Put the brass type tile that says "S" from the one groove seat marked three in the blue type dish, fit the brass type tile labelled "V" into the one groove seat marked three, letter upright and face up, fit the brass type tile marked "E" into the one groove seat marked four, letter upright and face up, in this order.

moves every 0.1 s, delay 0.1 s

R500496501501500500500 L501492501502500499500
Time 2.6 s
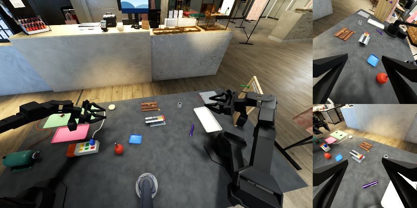C548 R563598345425544549559510580066 L434621341581553525540480411066

hold
R501497501502498498500
R502498501505495495500
R503498502508490490500
R505498503511486486500
R506499504515481481500
R508500507519476477500
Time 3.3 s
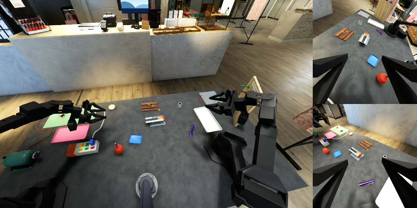C548 R563599346425548546553500585066 L434621341581553525540480411066

R510502510522470473500
R510504512526464470500
R510506515529458468500
R509509519532451466500
R507511523535444465500
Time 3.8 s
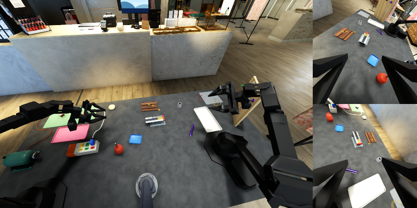C548 R567602348429563532507461592066 L434621341581553525540480411066

R503513528537437464500
R498514532538430465500
R491516535539424467500
R482518537538418469500
R472520538537413472500
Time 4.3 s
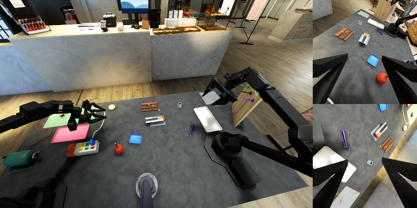C548 R568609358446583511422445529066 L434621341581553525540480411066

R461522537535408475500
R450524534533406479500
R440527529530405481500
R433529522527405483500
R427531513524406485500
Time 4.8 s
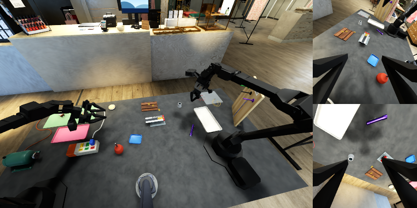C548 R554620370472596500453486413066 L434621341581553525540480411066

R425532505522409486500
R426532498519414488500
R428531492517420489500
R433529487515426490500
R439526484513434491500
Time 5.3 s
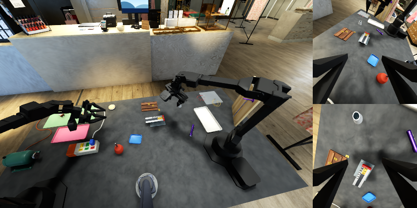C548 R527635371492600503569508428066 L434621341581553525540480411066

R446523482511442492500
R453518483509451494500
R461513486507461496500
R470508489506471498500
R479502494505482499500
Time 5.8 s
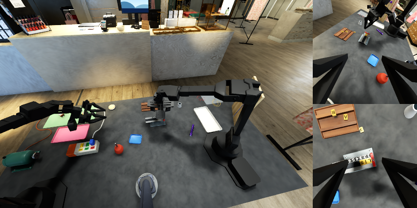C548 R508647363499599512600501500066 L434621341581553525540480411066

R486497498503490501500
hold
hold
hold
hold
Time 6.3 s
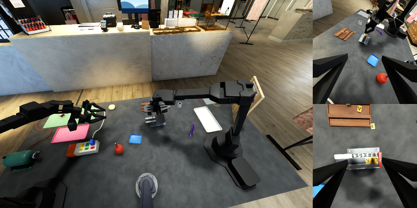C548 R504650361500599514599498516066 L434621341581553525540480411066

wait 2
R496494501500500504460
R499495500498500505460
R501500499496501506460
R504504499495501506466
R502506500496502505500
R500506500
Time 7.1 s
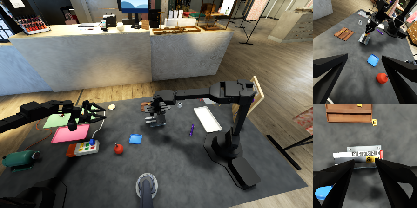C548 R504653360497599510599501516035 L434621341581553525540480411066

R499504501499501503500
R499502502
hold
hold
hold
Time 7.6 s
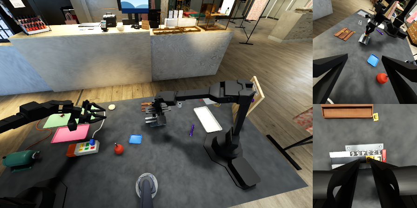C548 R504655360494600507599504515019 L434621341581553525540480411066

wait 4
R498497502
R498498502
R498499502
R499499502500500501500
R501501501
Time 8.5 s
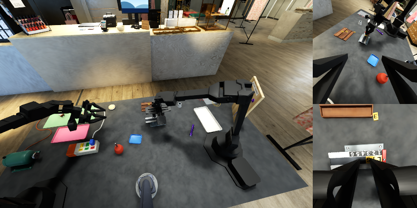C548 R505656360495600507599504515019 L434621341581553525540480411066

R502503500499500500500
R496502499499500501500
R488498498500500502500
R484495498500500503500
R480492497
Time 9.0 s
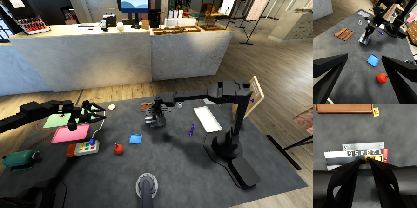C548 R504658360496600506599503514019 L434621341581553525540480411066

R481492497
R484492498
hold
hold
hold
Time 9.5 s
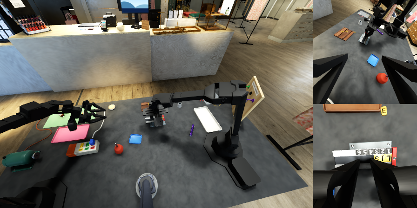C548 R501658358495600505599504515019 L434621341581553525540480411066

hold
R494491503
R495489506502501502500
R496483508503500503500
R497479509
R501479508
R505481507
R506482506502500504500
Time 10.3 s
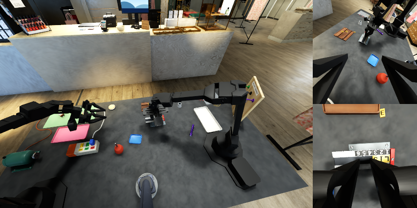C548 R501658359496600506599503515019 L434621341581553525540480411066

R507486505
hold
hold
hold
hold
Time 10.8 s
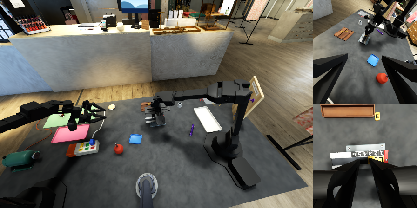C548 R503656360495600506599504515019 L434621341581553525540480411066

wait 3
R498489503
R498491503
R500492503
R502493503501500503500
R503495502
R503496502
R498496499500500503500
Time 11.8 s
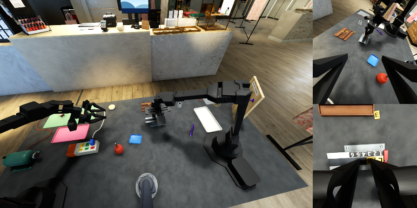C548 R504658360495600506599504515019 L434621341581553525540480411066

R491495498
R486494497
R483494498
R481493497
R483492498
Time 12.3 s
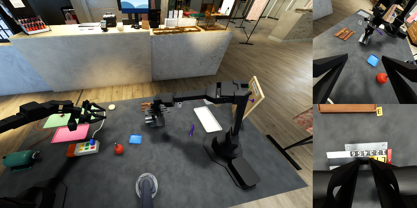C548 R503659359495600505599504515019 L434621341581553525540480411066

hold
hold
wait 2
R495487504502500503500
R496482507
R497479508503500504500
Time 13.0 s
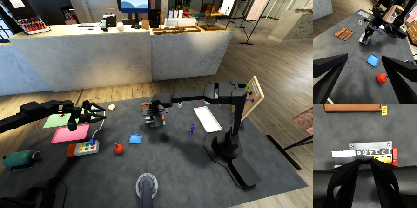C548 R501659359495600505599504515019 L434621341581553525540480411066

R498476508503500504500
R502477507503500504500
R506481505
R507485505502500503500
R507488504
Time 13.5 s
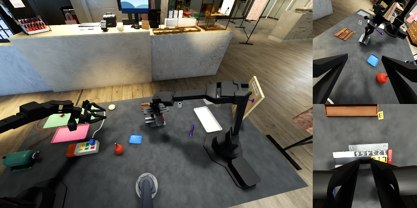C548 R502656360495600506599504515019 L434621341581553525540480411066

hold
R501488504
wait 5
R499489503
R499491503501500503500
R500492503
R501493503
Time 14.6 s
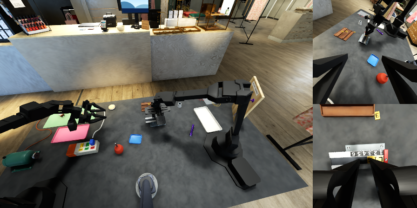C548 R504657360495600506599504515019 L434621341581553525540480411066

R502495503
R502497501500501502500
R496497499
R489496497500500503500
R484496497
